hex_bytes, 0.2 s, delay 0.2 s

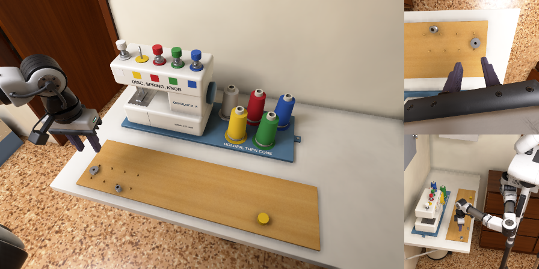R -309 480 371, -1 100 -1, -100 -1 7, 36. Base. Camera 588, -1 76 65, 100 1 0

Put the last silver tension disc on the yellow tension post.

8158108B78078057E0AC5800800800
